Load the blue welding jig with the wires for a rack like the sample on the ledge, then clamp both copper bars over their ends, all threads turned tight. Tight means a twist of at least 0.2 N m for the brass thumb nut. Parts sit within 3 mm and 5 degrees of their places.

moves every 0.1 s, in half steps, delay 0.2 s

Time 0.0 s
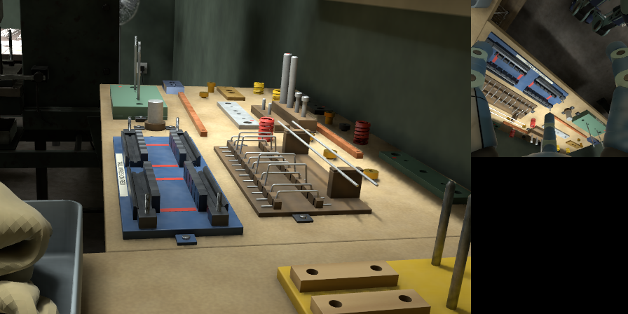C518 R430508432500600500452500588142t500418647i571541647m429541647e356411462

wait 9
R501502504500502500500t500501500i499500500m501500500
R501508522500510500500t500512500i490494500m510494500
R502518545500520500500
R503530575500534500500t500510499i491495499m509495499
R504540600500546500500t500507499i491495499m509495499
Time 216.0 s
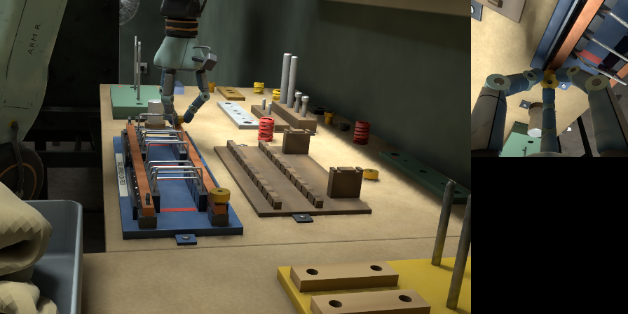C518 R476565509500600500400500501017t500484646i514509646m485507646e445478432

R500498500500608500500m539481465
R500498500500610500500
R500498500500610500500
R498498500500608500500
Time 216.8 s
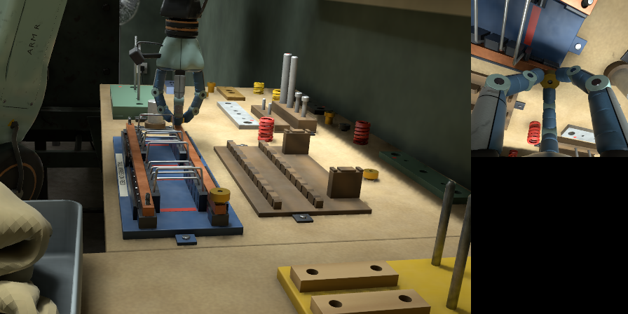C518 R476565509499600500509500600017t500484645i515509646m486508646e445478431

R500498500500608500500
R500498500500608500500
R500498502500610500500t500531479i461477463m539481466
R500498502500608500500
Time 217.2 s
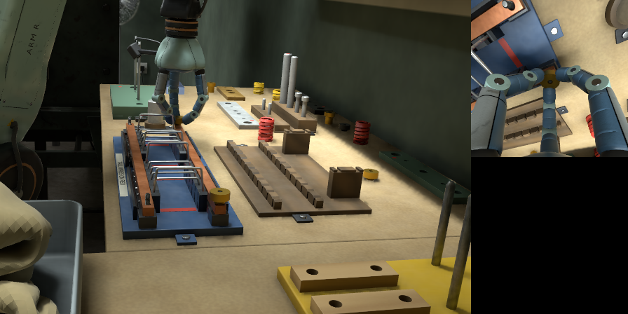C518 R476565508499600500580500560017t500484645i515508646m486508646e445478431

R500498502500608500500
R500498502500606498500
R500496502500598498500
R502498502500588500500
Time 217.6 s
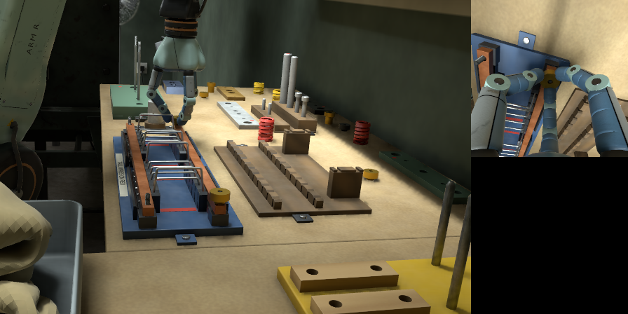C518 R476565508500600500598500482017t500484646i516507646m487510646e445478431

R502496500500578500500i458486465m534473466
R504496499500570500500i459496470m529468467
R508494500502562498500i470499478m526468469
R510496500502556498500m522467471
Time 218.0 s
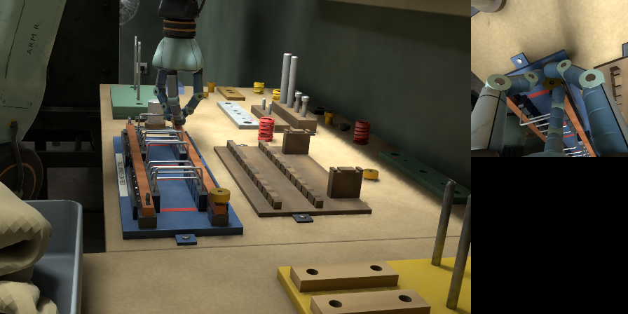C518 R475565509500600500568500426015t500487644i508488638m499519643e445478431

R512496499500544498500
R514496499500534498500
R514496499500518498500t500526482i470501477m515468476
hold
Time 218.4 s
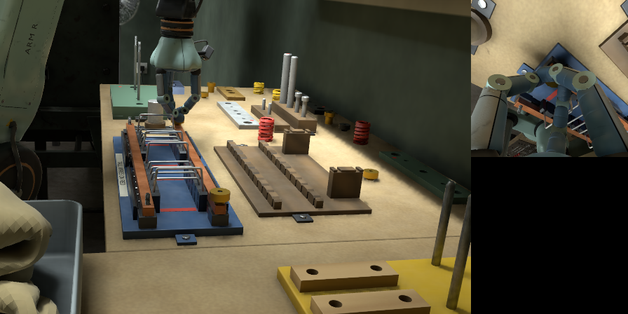C518 R474565509500600500535500406016t500488643i508486638m508519639e444478431

hold
R504500499500500500500
hold
hold
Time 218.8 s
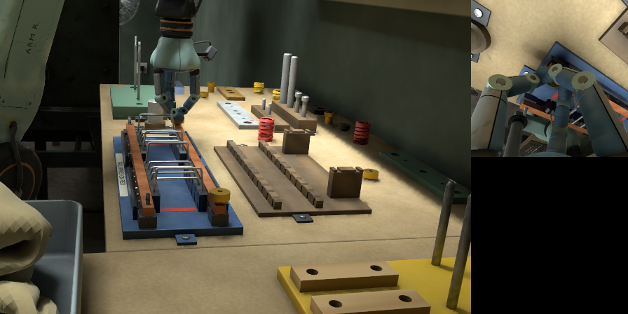C518 R474565509500600500530500405016t500489643i507486638m509519638e445478431

hold
R502500500500500500500
hold
hold
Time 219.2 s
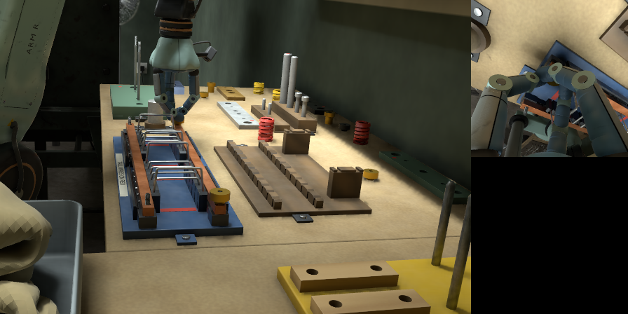C518 R473565509499600500529500404016t500490643i508485638m511518637e444477431

Ri470503478
R500500500500500500500t500523483i472504478
Rt500522484m509470479
hold
Ri473505479
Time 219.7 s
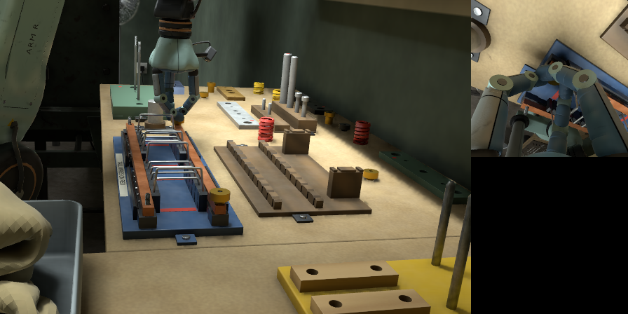C518 R473565508499600500528500404017t500490642i509485637m512518636e444477431

Rt500521485
Rt500519487i476504481m508473482
Rt500509495i487510493m498479494
Rt500492503i506521505m480489506
Rt500485505i516527509m470495510
Rt500485505i516527510m467495511
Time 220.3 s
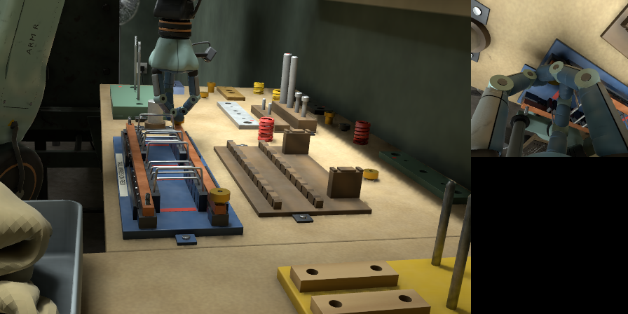C518 R473565508499600500528500404017t500490642i511485636m512518636e444477431

Rt500492503i515528511m470494508
Ri513528511m487497503
Rt500501500i513530512m499498500
Ri513532512m504499499
